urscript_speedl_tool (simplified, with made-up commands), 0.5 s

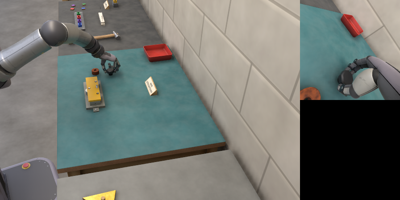R -183 803 1297, 0 100 0, 95 0 30, 31, tips 13 17 104, 21 60 105, 5 61 105, -8 34 52. Base. Camera 830, 1 60 80, 100 -1 0

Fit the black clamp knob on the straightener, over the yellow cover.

speedl(in_tool([-0.033, -0.019, -0.119, 0.00, 0.00, -0.13]), a=5)
rq_move(204)
set_thumb([0.000, 0.000, 0.000])
set_index([0.000, 0.000, 0.000])
set_middle([0.000, 0.000, 0.000])
set_ring([0.000, 0.001, -0.003])
set_base([0.000, 0.000, 0.000])
